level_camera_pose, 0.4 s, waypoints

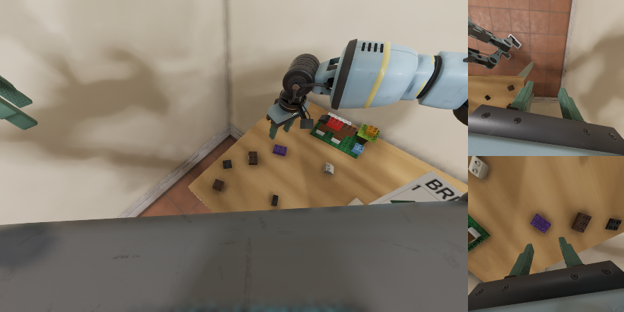R 155 449 352, 0 100 0, -86 0 -51, 51. L -348 197 200, 0 100 1, -61 -1 79, 51. Base. Head -3 60. Camera 549, 0 87 50, 100 0 0
R539612338500600500414500449051 L413549300500600501439499579051 B500500500 E500500

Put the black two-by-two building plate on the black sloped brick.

R505617324499600500403499476051
